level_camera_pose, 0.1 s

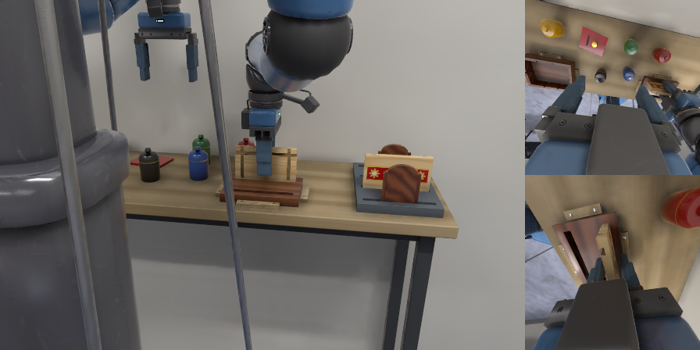R 7 305 828, 0 100 0, 16 0 99, 31. L -196 140 929, 0 100 0, 99 0 -16, 94. Base. Camera 1172, 0 37 93, 100 0 0
R502576457500600500516500599031 L451535482500600500599500484094 B500500500

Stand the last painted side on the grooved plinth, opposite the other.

R502575457
